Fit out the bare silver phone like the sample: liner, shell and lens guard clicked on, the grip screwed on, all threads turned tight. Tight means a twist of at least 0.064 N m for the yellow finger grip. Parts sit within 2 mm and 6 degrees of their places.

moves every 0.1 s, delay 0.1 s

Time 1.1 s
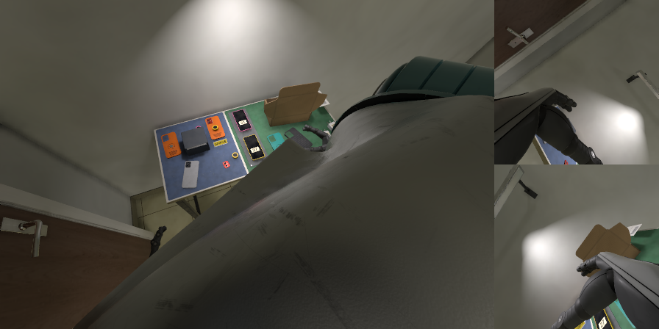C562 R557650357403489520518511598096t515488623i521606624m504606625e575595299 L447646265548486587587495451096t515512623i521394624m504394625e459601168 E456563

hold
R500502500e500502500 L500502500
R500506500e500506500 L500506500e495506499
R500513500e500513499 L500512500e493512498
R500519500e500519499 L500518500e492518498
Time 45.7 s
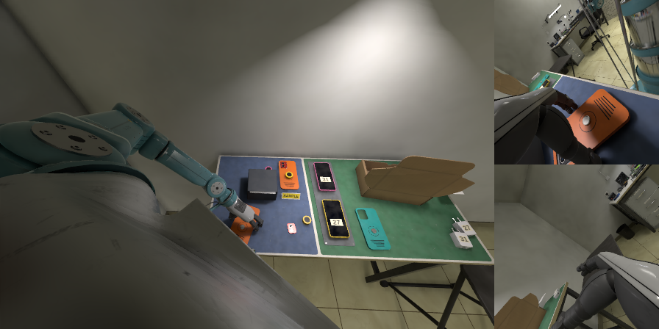C551 R622653178513489598599511488096t515488623i521606624m504606625e566598158 L496675318502600501407502537092t515507624i521400625m504400625e430571334 E542552

L492486504500500503500t500499500
L486489508501500507500
L481493511502500509500
L480495513503500510500
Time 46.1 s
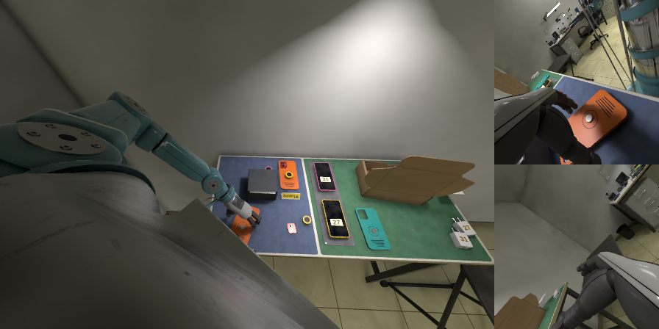C551 R622653178513489598599511488096t515488623i521606624m504606625e566598158 L492670321496600502407495537091t515506624i521400625m504400625e428564337 E542552

L481497512503500509500
L488502508502500506500
L496508503
L499511500
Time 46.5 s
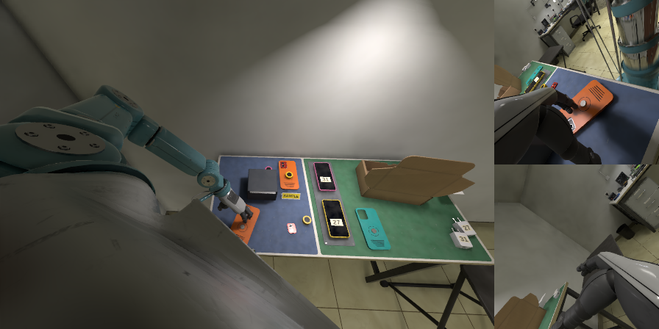C551 R622653178513489598599511488096t515488623i521606624m504606625e566598158 L485670325486599506408485537091t515506624i521400625m504400625e427563337 E542552

L500510500
L498512500t500500501
L498515500
L497515500500500503500m500496501
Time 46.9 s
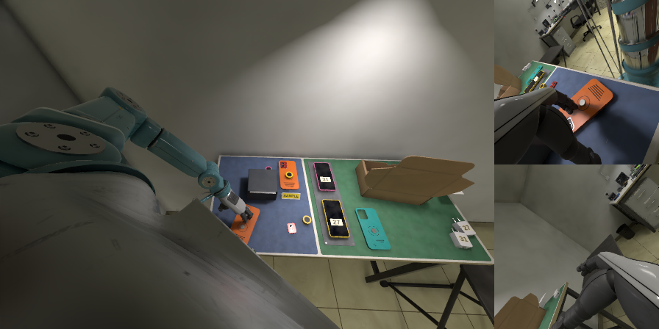C551 R622653178513489598599511488096t515488623i521606624m504606625e566598159 L486671325489599505408488536088t515506624i521403626m504404625e428564337 E542552

L497514501i500496499m500494501
L496510502
L496504502i501494499m500492501
L496496502i501494499
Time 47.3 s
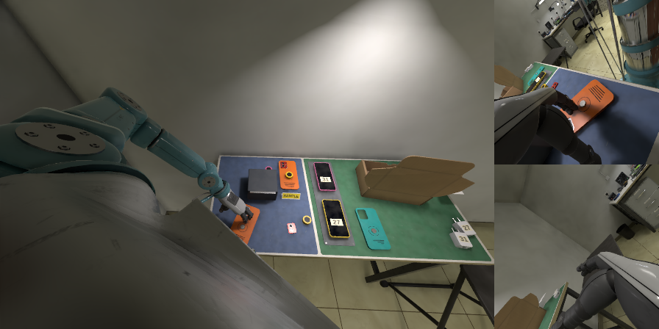C551 R622653178513489598599511488096t515488623i521606624m504606625e566599158 L486671325490599504407489536088t515506625i521402626m504403625e427564337 E542552

L497488502i500499500m500492501
L500488501i500502500m500497500
Lm500502500
Lm500504499
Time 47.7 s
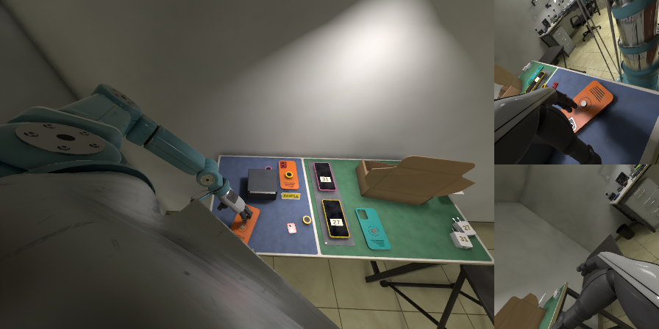C551 R622653178513489598599511488096t515488623i521606624m504606625e566598158 L485668325486599505408485536092t515506625i521400625m504397626e425562337 E542552

hold
Lm500502500
Lm500501500
Lt500502499i498498500m500512500
Lt500504499i496496500m501540485
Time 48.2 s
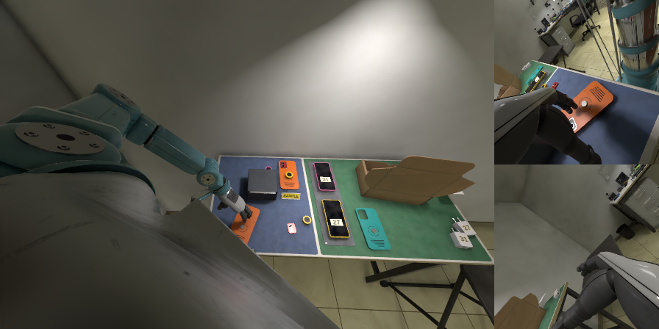C551 R622653178513489598599511488096t515488623i521606624m504606625e566598158 L485668325486599505408485536090t515506625i521400625m504403625e425562337 E542552

Lt500505499i495495499m501549466
Lt500505499i496496499m502540454
Lm501518465
hold
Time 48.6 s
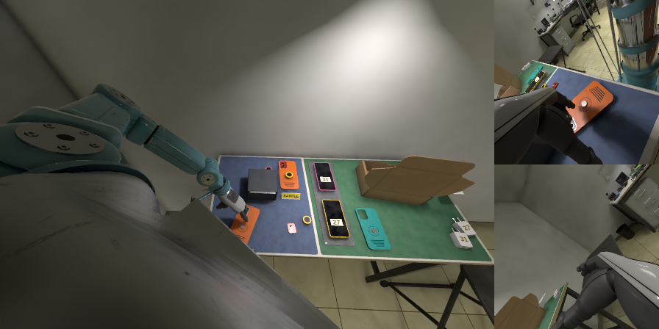C551 R622653178513489598599511488096t515488623i521606624m504606625e566598158 L485668325486599505408485536072t515512623i516395624m506455581e425562337 E542552

Lm501501494
hold
L503497500501499499500t500496501i500505501
L508491498502498495500t500490501i500510501m500500499
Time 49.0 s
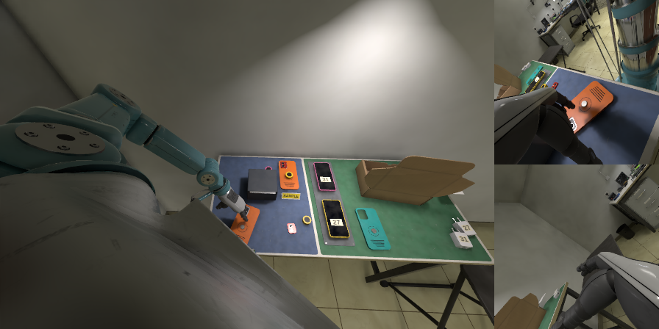C551 R622653178513489598599511488096t515488623i521606624m504606625e566598158 L486667325486599506408485536070t515511623i516397625m507456575e425562337 E542552

L515488496504497491500t500485501i500513501
L522489495505495487500t500487498i500509499
L527492493505494485500t500489493i500509491
L532495492505493484500t500488485i500511484
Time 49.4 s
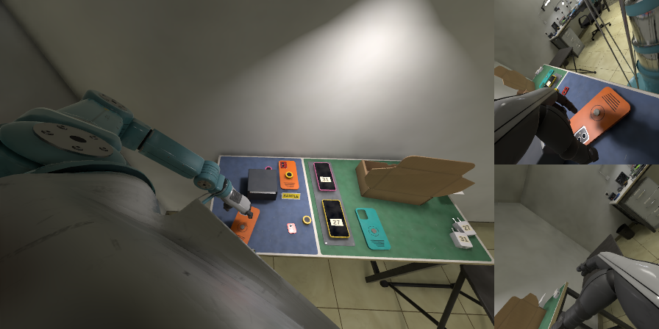C551 R622653178513489598599511488096t515488623i521606624m504606625e566598158 L496663322505599512404501528042t516492620i516415621m506456574e419566332 E542552

L537497492505492485500t500490485i500510484
L541499493503491486500t501490489i501509490
L546501493501490489500t500495495i500503496
L549503492498490493500i500503499
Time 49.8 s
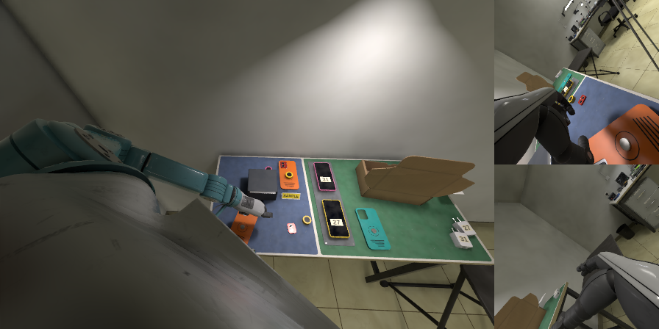C551 R622653178513489598599511488096t515488623i521606624m504606625e566598158 L515663319520597516403517516026t516482607i516425608m506456574e419581321 E542552

L550506492495489499500t500497499
L550508492493489504500t500498499i500503499m500500499
L547511493492490507500t501500500i500502500m499500500e548523496
L540515494491491510500t500501500i500501500
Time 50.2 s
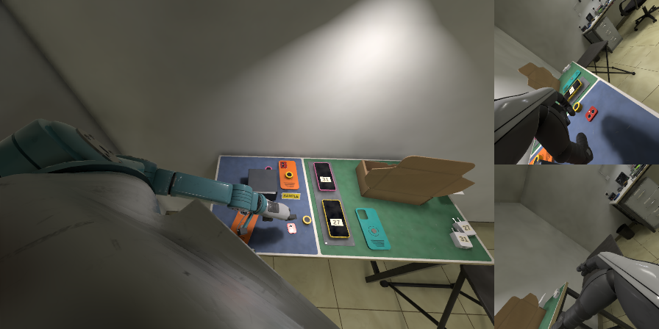C551 R622653178513489598599511488096t515488623i521606624m504606625e566598158 L534667315512599508401512499023t516480606i517427607m506456574e435594316 E542552

L531518496491492510500t500498500i500503500m500500499
L521520497493494509500t500497500i500501500m501500500
L511517498496497506500t500498500i500502500
L505508499i500499500m500500501
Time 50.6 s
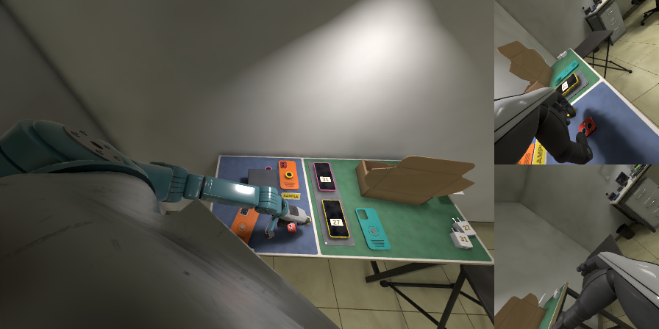C551 R622653178513489598599511488096t515488623i521606624m504606625e566598158 L541674314500600500400500491020t516478606i517429607m507456574e450597315 E542552

L501502500
Li500499500
hold
L499501500t500503500i499498500
L499506500500499500500
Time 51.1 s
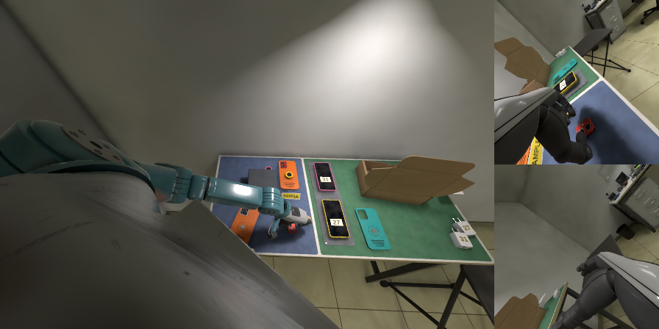C551 R622653178513489598599511488096t515488623i521606624m504606625e566598158 L541675314500600500400500491023t516479606i517427607m506456574e451598314 E542552

L499513500i500498500
L500515500
L500513500
L500508500
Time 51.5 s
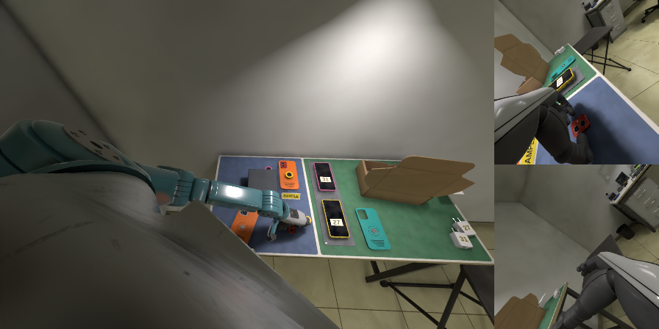C551 R622653178513489598599511488096t515488623i521606624m504606625e566599158 L541680314500600500400500491025t516481606i517426607m506456574e453599312 E542552

L500503500
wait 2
Lt500496500i500504500
hold
Li500504500
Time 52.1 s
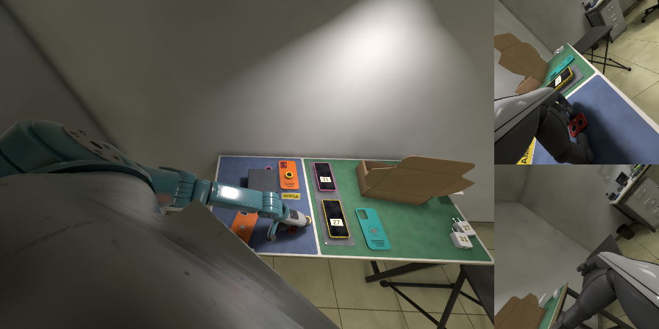C551 R622653178513489598599511488096t515488623i521606624m504606625e566598158 L542680314500600500400500491021t516478606i517429607m506456574e453599312 E542552

Lt501498500i501504501
Lt501497500i501504501
L500501500i501504501
Lt500497500i500505500
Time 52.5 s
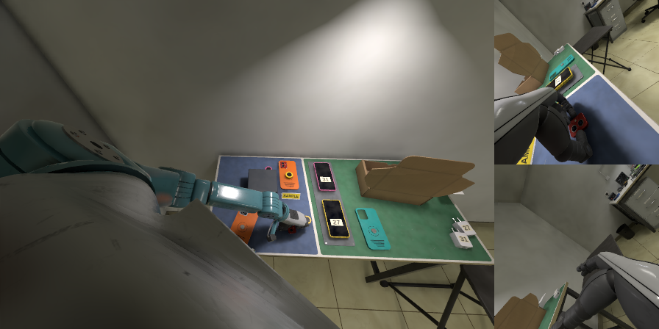C551 R622653178513489598599511488096t515488623i521606624m504606625e566598158 L542680314500600500400500491015t517475606i518433608m506456574e453599312 E542552

Lt500501500i500501500
L499502500t500499499i500502499m500500498
Lt500498499i500502499m500500497
Lt500496499i500503499m500500497
Lm500500497
L500502500m500500497
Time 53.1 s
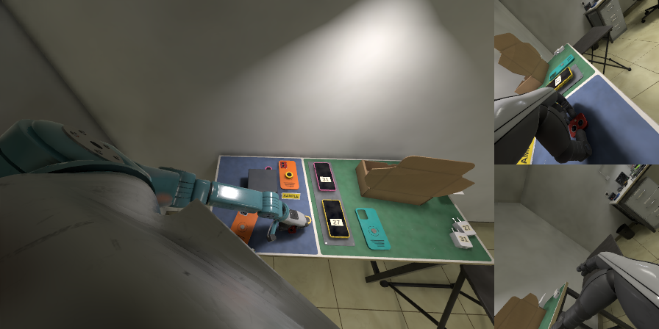C551 R622653178513489598599511488096t515488623i521606624m504606625e566598158 L542680314500600500400500491014t517474606i517434607m506456571e453599312 E542552

Lm500500497
Lm500500497
hold
Li501504499m500500497
hold
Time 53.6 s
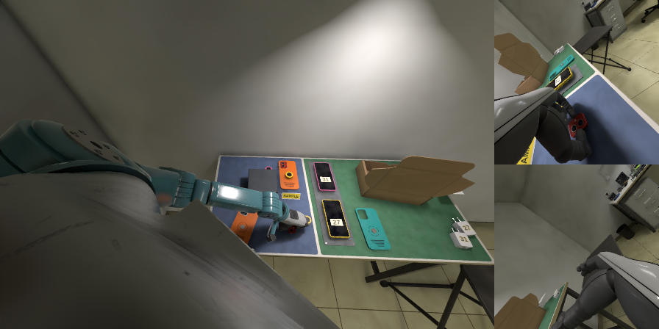C551 R622653178513489598599511488096t515488623i521606624m504606625e566598158 L542680314500600500400500491014t517474606i518434607m506456566e453599312 E542552

hold
L499496500
L498489501501501499500
L492481503503503496500
L484477504505505494500
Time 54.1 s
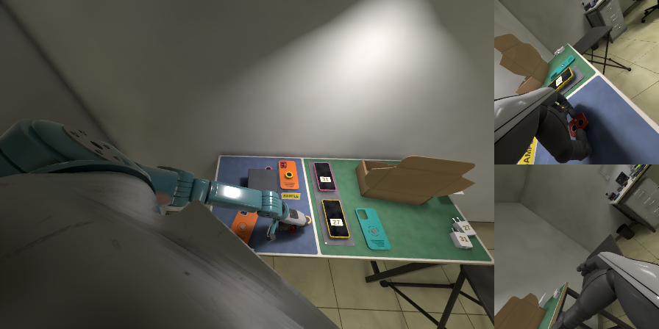C551 R622653178513489598599511488096t515488623i521606624m504606625e566598158 L541677314501600501400502492014t517474607i518434608m506456565e449598314 E542552

L473478508507508492500
L464481512509510490500
L454487517509513491500
L450492518508514494500
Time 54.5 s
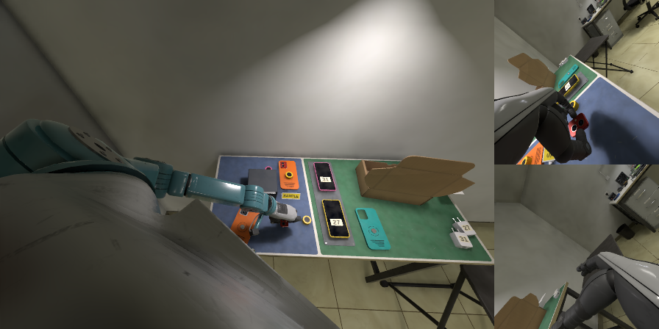C551 R622653178513489598599511488096t515488623i521606624m504606625e566599158 L526668320516598512401515508014t517474607i518434608m506456565e432590319 E542552

L454497517504514499500
L461501515500512503500
L466503515498510506500
L472505512496508507500
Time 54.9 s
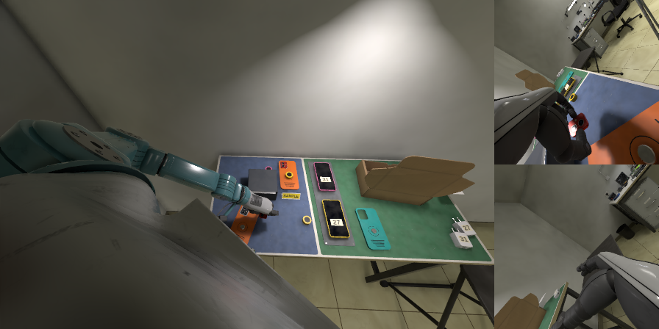C551 R622653178513489598599511488096t515488623i521606624m504606625e566598158 L511668326517598513404514524014t517474607i518434608m506456565e427574331 E542552

L477506510495507508500
L480508510495507508500
L481511509495507509500
L483515508495506509500
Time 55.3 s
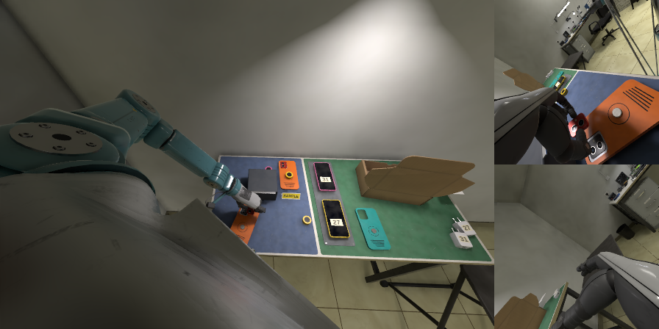C551 R622653178513489598599511488096t515488623i521606624m504606625e566598158 L501671330507600504406505534014t517474607i518434608m506456565e440563342 E542552

L488513506496505507500e530495507
Re500500501 L494507503497503504500e515499503
L498502500499501502500e505500501
hold
